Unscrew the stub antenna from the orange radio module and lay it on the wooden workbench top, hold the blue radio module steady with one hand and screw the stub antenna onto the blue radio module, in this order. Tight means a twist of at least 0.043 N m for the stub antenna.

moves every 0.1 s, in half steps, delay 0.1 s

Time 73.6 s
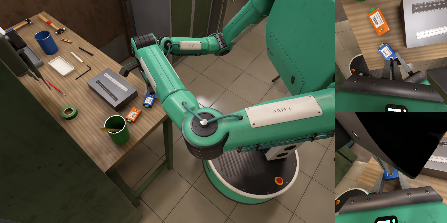C557 R472675384477562425404500530039e560676468 L474664385501600499466501594007e516604302

L500498498500616500500
L502498499498616500500
L502498499498616500500
L502498500498616500500
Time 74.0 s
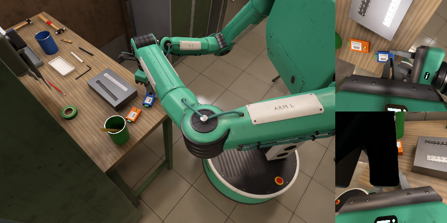C557 R472675384477562425404500530039e560676468 L474664385500600499551500586007e516602302

L500498498500614500500
L500498498500614498500
L500498498498616500500
L502498500498616500500
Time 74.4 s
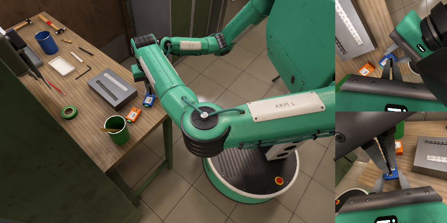C557 R472675384477562425405500530039e560676468 L474664385501600500599499516007e515599302

L502498499498616500500
L502498499498614500500
L502498499498614500500
L502498499500616500500
